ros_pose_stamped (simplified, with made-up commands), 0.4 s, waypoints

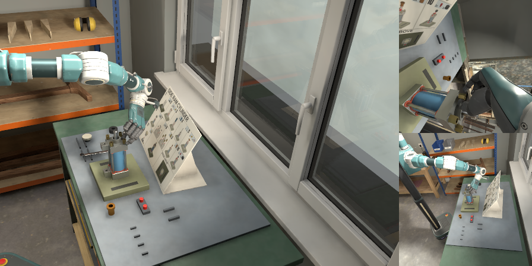R 393 -466 1002, -56 37 -74, -56 -83 1, 10, tips 15 29 124, 15 65 126, 6 43 74, -10 40 66, -22 39 59. Base. Camera -697 -1204 1920, 77 31 -56, 40 -91 6
pose: {position: {x: 0.3931, y: -0.4657, z: 1.0021}, orientation: {x: -0.892, y: 0.274, z: 0.343, w: 0.102}}
gripper: {position: 0.0103}
thumb: {thumb_x: 0.0152, thumb_y: 0.0290, thumb_z: 0.1241}
index: {index_x: 0.0152, index_y: 0.0651, index_z: 0.1257}
middle: {middle_x: 0.0064, middle_y: 0.0435, middle_z: 0.0741}
ring: {ring_x: -0.0100, ring_y: 0.0403, ring_z: 0.0659}
little: {little_x: -0.0216, little_y: 0.0389, little_z: 0.0594}
base: {forward: 0.0000, left: 0.0000, turn_left: 0.000}

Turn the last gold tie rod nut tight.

pose: {position: {x: 0.3901, y: -0.4634, z: 1.0011}, orientation: {x: -0.892, y: 0.275, z: 0.343, w: 0.102}}
gripper: {position: 0.0102}
thumb: {thumb_x: 0.0153, thumb_y: 0.0283, thumb_z: 0.1241}
index: {index_x: 0.0150, index_y: 0.0648, index_z: 0.1257}
middle: {middle_x: 0.0063, middle_y: 0.0439, middle_z: 0.0734}
ring: {ring_x: -0.0100, ring_y: 0.0403, ring_z: 0.0660}
little: {little_x: -0.0213, little_y: 0.0389, little_z: 0.0595}
